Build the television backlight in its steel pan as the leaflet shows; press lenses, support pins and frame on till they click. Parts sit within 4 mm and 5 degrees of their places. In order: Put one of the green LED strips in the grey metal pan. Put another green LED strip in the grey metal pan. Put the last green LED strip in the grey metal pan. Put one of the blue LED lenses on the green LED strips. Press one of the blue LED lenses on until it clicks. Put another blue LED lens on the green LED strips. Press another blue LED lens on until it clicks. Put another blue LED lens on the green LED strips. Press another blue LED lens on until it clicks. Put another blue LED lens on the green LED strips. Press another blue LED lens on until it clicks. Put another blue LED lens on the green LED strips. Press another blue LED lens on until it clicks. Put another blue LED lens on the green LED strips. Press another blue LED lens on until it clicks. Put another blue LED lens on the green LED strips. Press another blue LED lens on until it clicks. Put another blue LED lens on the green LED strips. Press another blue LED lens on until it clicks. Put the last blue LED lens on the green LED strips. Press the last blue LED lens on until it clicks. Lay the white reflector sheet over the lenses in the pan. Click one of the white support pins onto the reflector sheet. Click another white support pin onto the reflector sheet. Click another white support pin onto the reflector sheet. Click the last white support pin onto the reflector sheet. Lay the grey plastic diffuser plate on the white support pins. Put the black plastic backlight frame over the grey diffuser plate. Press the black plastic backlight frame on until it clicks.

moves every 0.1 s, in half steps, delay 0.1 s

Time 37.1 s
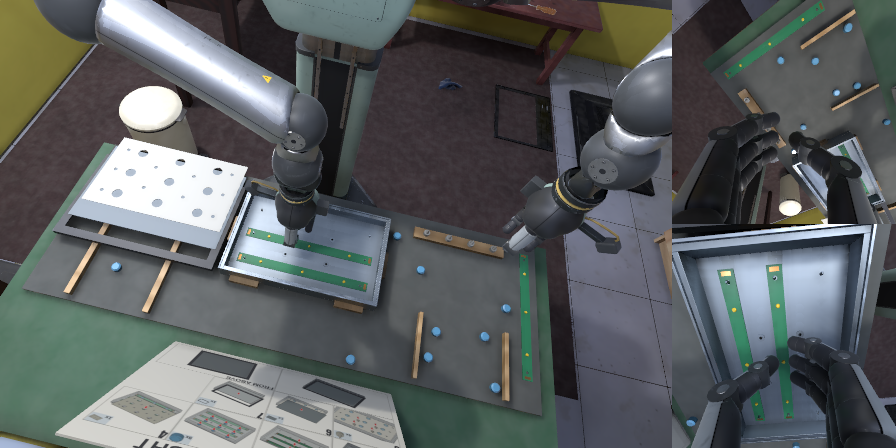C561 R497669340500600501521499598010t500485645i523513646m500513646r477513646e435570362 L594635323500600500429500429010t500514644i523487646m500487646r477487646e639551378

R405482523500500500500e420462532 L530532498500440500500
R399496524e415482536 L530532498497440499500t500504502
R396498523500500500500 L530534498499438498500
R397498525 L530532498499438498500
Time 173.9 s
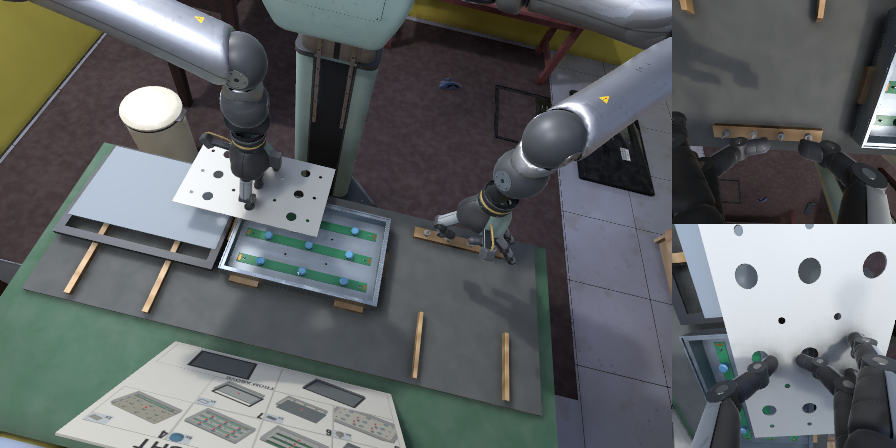C561 R479667359498600494520506598019t500484645i523577645m500521647r477578645e411566372 L582663336500600500403500524028t500524629i523398629m500478631r477399631e640568373

R597500491e601478466
R596500490502500499500e595496472
R588504491e585508479
R563512494e558510487
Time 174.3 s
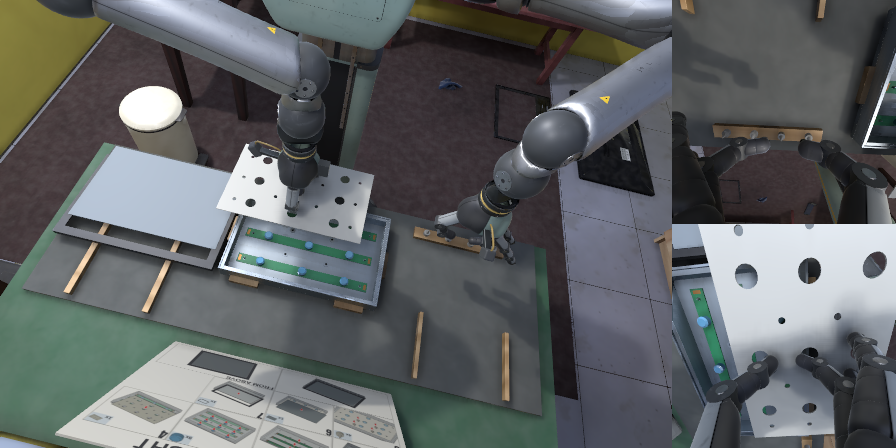C561 R501667357498600495521505598019t500484645i523577645m500521647r477578645e433563363 L582663336500600500403500524028t500524629i523398629m500478631r477399631e640568373

R537518499
R513514501499500498500
R503506501
hold
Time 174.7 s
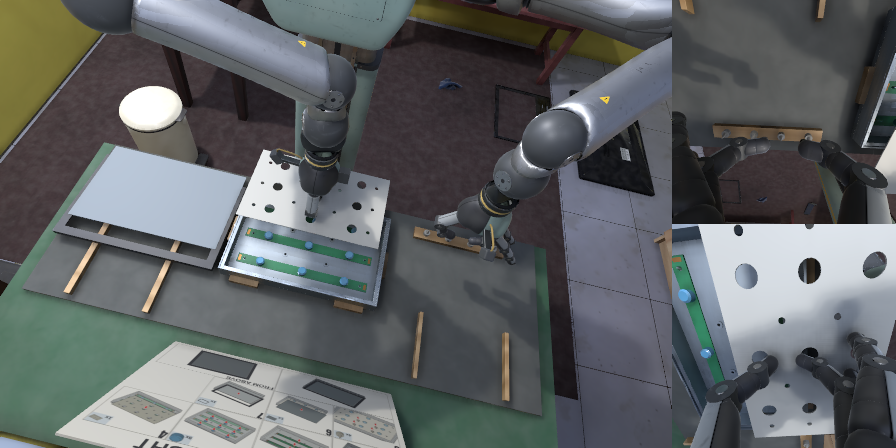C561 R508669356499600495521505598019t500484645i523577645m500521647r477578645e443566361 L582663336500600500403500524028t500524629i523398629m500478631r477399631e639568373

hold
hold
hold
R497500503
hold
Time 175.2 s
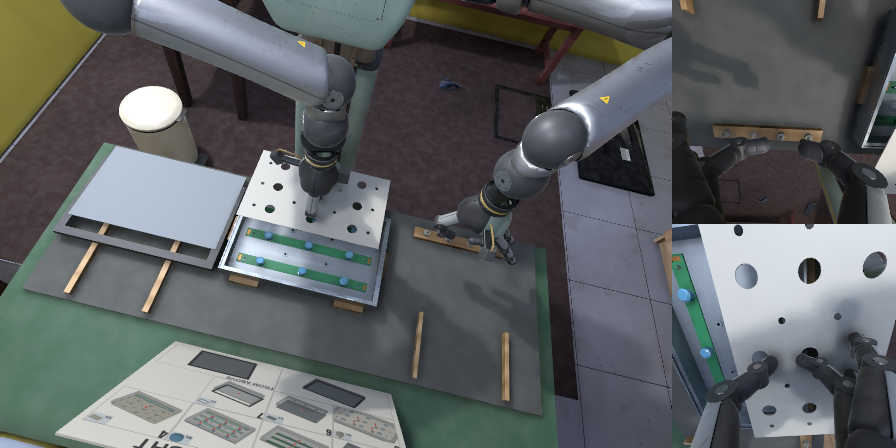C561 R508670356499600495521505598019t500484645i523577645m500521647r477578645e443566361 L582663336500600500403500524028t500524629i523398629m500478631r477399631e640568373

hold
hold
R495502480502500499500
R493504455
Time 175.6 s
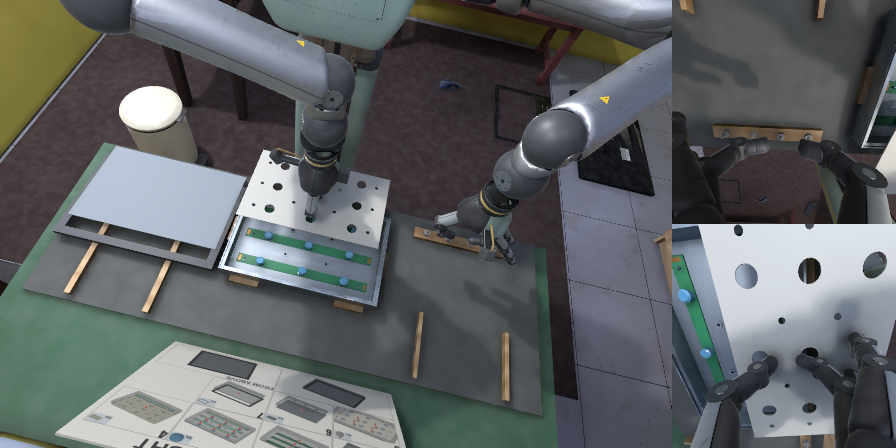C561 R508669355499600495521505598019t500484645i523577645m500521647r477578645e443566361 L582663336500600500403500524028t500524629i523398629m500478631r477399631e640568373

R491504436504500498500
R489504428
R489504426502500499500
R491504432502500499500
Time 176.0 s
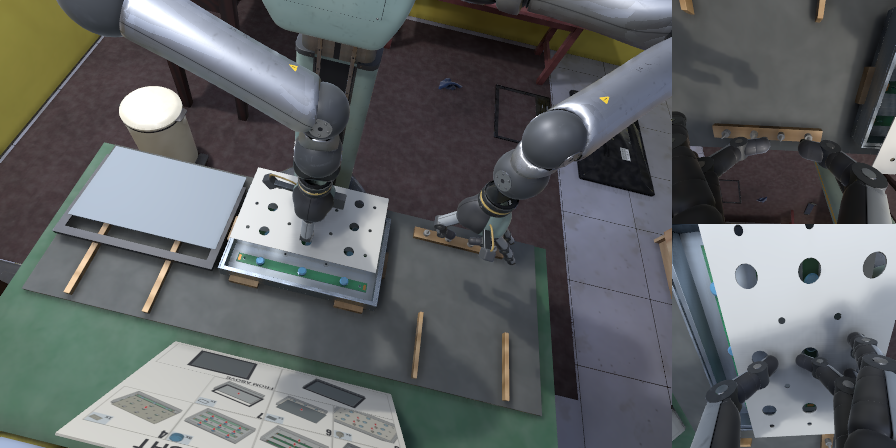C561 R506670341500600498521502598019t500484645i523577645m500521647r477578645e442567361 L582663336500600500403500524028t500524629i523398629m500478631r477399631e640568373

R493506450502500499500
R495510469
R495516485500500500500
R498518495
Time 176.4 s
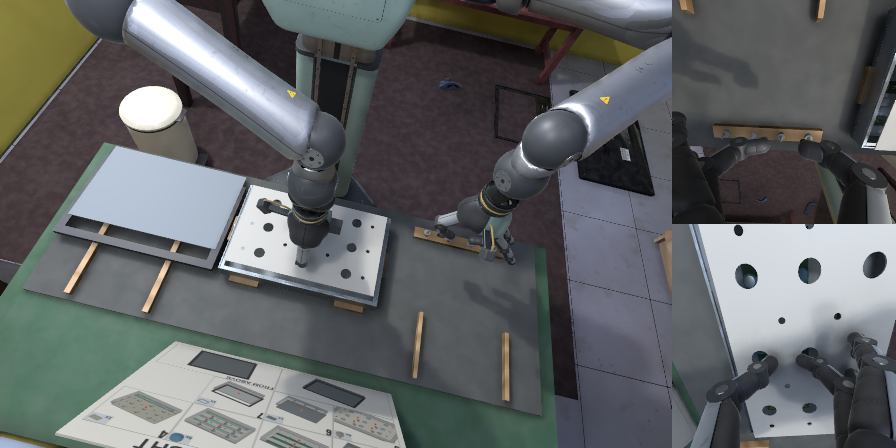C561 R505672330500600500521500598019t500484645i523577645m500521647r477578645e444568361 L582663336500600500403500524028t500524629i523398629m500478631r477399631e640568373

R500514500
R499506503
hold
hold
R497508503
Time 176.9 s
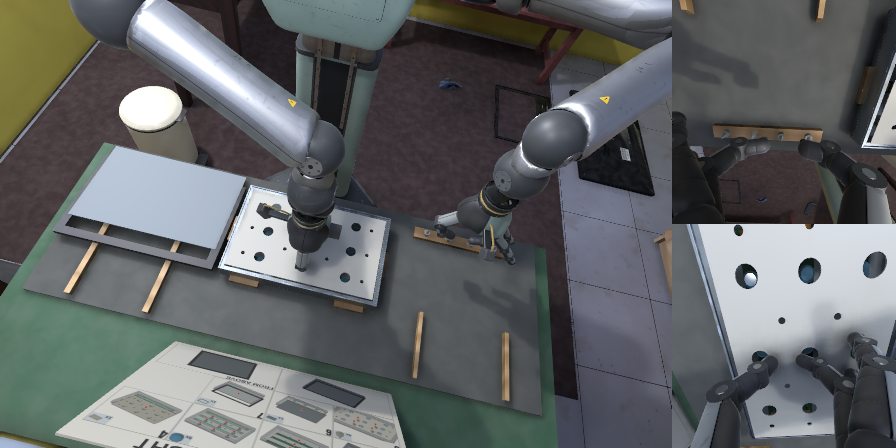C561 R505674330500600500521500598019t500484645i523577645m500521647r477578645e445570361 L582663336500600500403500524028t500524629i523398629m500478631r477399631e640568373

R495518504
R497524503
R496522502
R496512502500500500500
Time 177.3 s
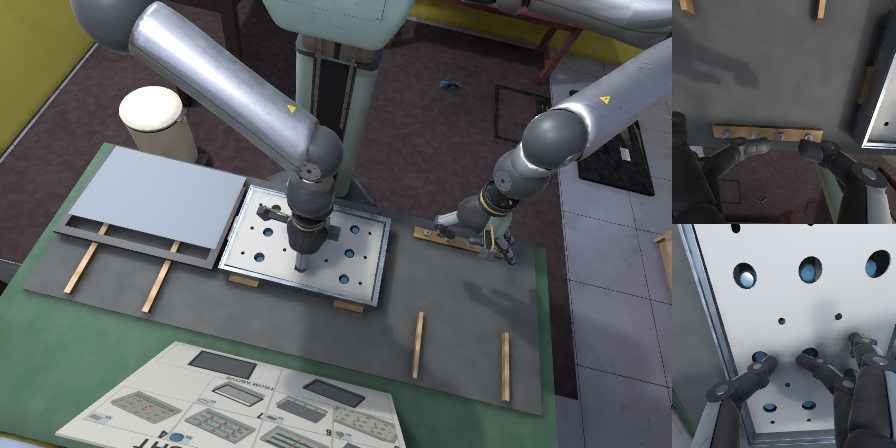C561 R505677330500600500520500598019t500484645i523577645m500521647r477578645e445572360 L582663336500600500403500524028t500524629i523398629m500478631r477399631e640568373

hold
hold
Rt500518491i500503499m500471486r500502499 L513504505499492498500t500501500m500501499r500498498
Rt500508496i500512494m500482493r500511494 L529508507499484494500t500499499i500501501m500505498r500499499
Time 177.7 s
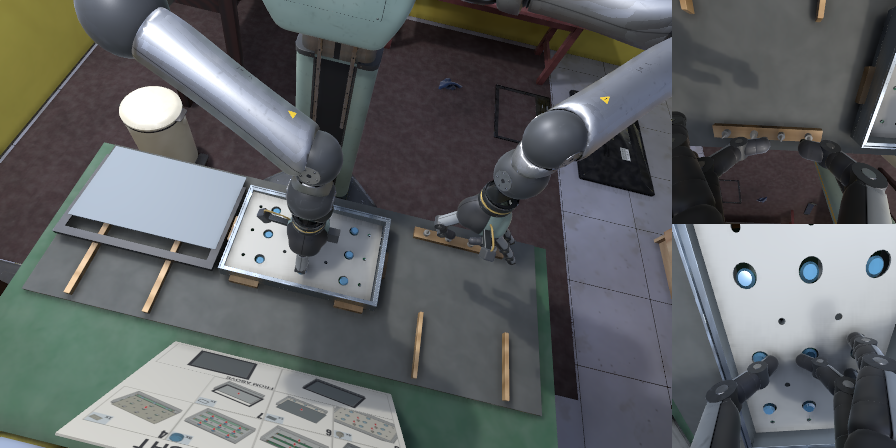C561 R505678330500600500520500598019t500484645i523577645m500521647r477578645e446573360 L582663336500600500403500524028t500524629i523398629m500478631r477399631e640568373

R497502503t500496499i500518490m500496498r500518490 L543512512500476491500t500500499i500499500m500501500r500498498
Rt500492500i500520487m500501500r500517489 L550514513500472491500t500499500m500499500r500497497
Rt500492500i500515489r500513491 L554514513500470489500
Ri500507494r500509493 L557514514500470489500
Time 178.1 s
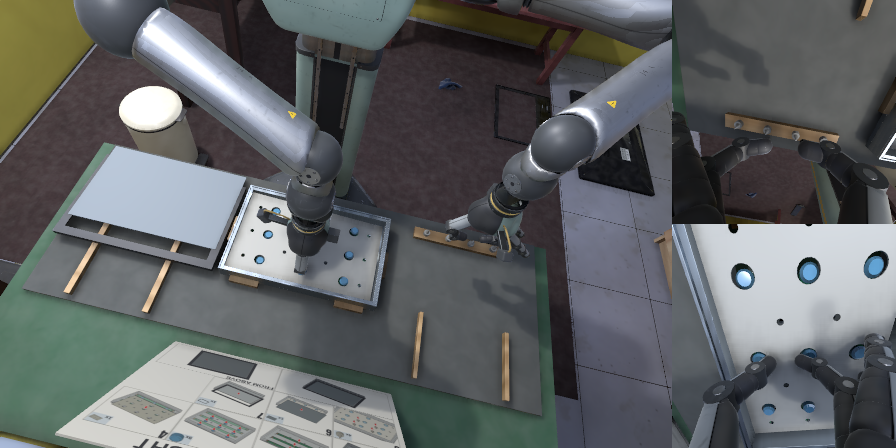C561 R504679330500600500520500598020t500481644i523594636m500519646r477594637e446573360 L591665337505600501400505507026t500523629i523397629m500480630r477400632e642570377

R500494500t500495501i500504497r500506495e504488500 L556514512500470489500
R498484501t500495501 L554514513500470489500
R496464502t500496501 L551514512500470489500
R486450504t500499501r500502498 L547514512500472491500
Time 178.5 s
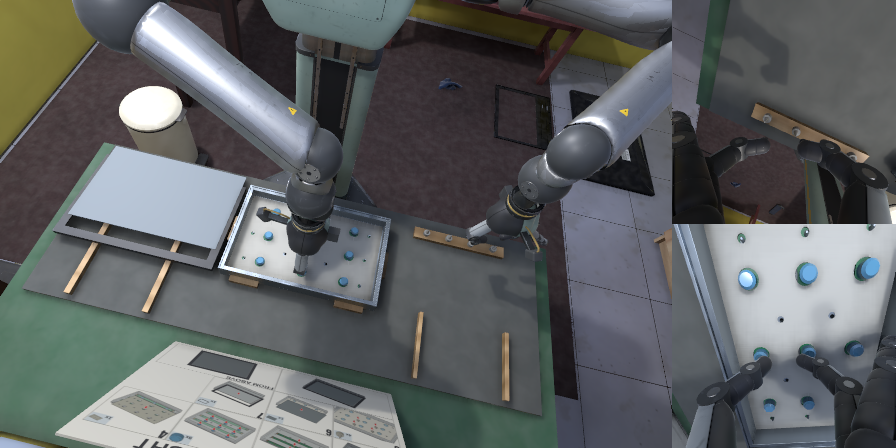C561 R504677330500600500520500598027t500476645i523602630m500522647r477601630e446571360 L603668340512599503402512484027t500523629i523399630m500478630r477400631e646573382

R457448513t500501500i500502498 L532516508501482493500
R425456518i500502498 L518516505500492496500
R404474521 L504510505
R394490524 L499504503499498498500
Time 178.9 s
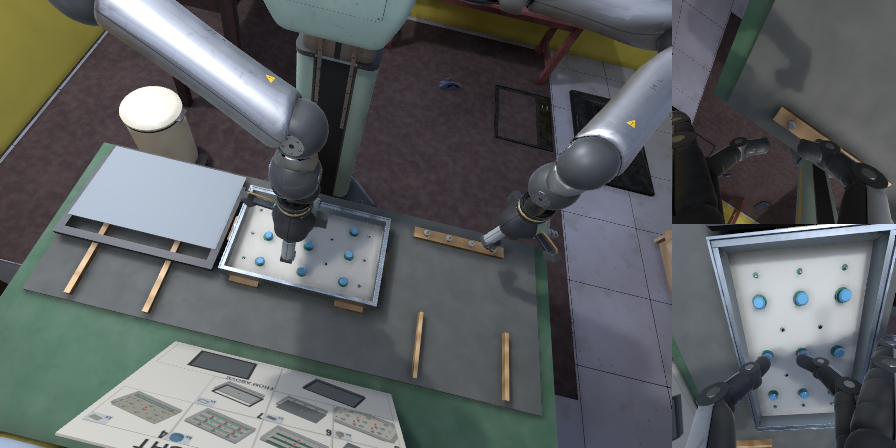C561 R493665333500600500521500598028t500476645i523601631m500522647r477601631e430563364 L612672341516599505406517470027t500523629i523399630m500478630r477400631e647575385

R393496524e414480534
R394496524 L499500503
R395496525
R395498525
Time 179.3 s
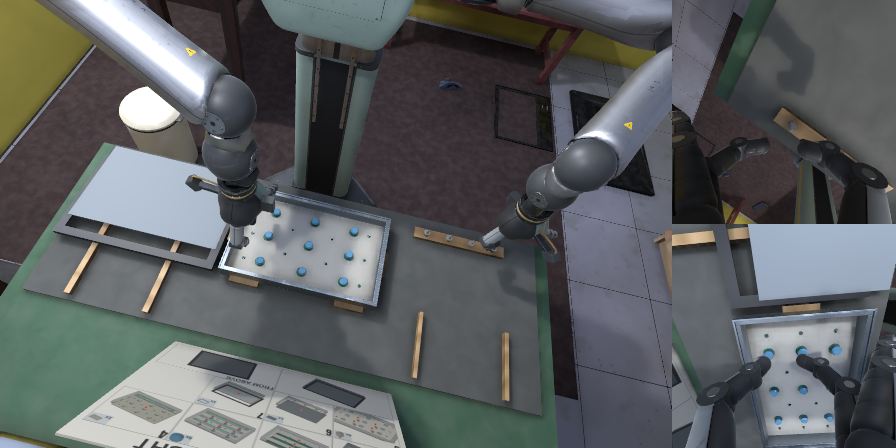C561 R470664337500600500520500598028t500476645i523601631m500522647r477601631e410559373 L612672341517598505406518470027t500523629i523399630m500478630r477400631e647575384

R396498523
R397496525
R413498522e443490550
R435498516
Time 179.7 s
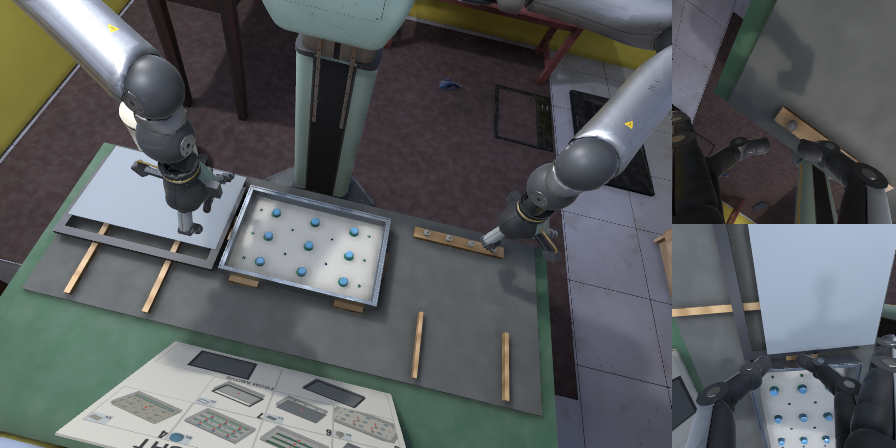C561 R448663342500600500521500598028t500476645i523601631m500522647r477601631e395558385 L611672341517598505406518470027t500523629i523399630m500478630r477400631e647575384

R465498509
hold
hold
hold
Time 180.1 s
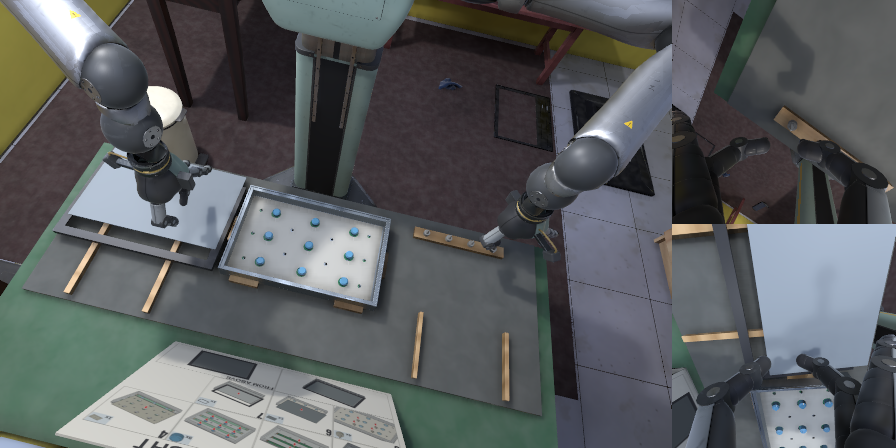C561 R441663344500600500520500598028t500476645i523601631m500522647r477601631e392558388 L611672341517598505406518470027t500523629i523399630m500478630r477400631e647575384

hold
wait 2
L496500502
hold
hold
